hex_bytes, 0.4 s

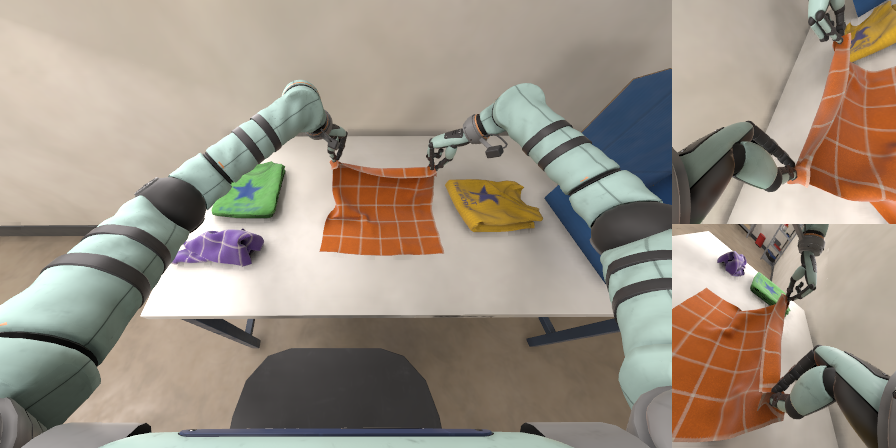R 262 410 479, 0 100 0, -88 0 47, 0, tips 11 30 104, 15 39 104, 5 38 53. L 1 401 504, -1 100 0, -59 -1 -81, 0, tips 11 -33 103, 14 -43 104, 5 -38 53. Base. Head 0 48. Camera 565, 0 82 58, 100 0 0

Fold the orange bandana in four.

82B7F7913800800800FFF80080080080080080080080080082884697B800800800FFF800800800800800800800800800800800800800800
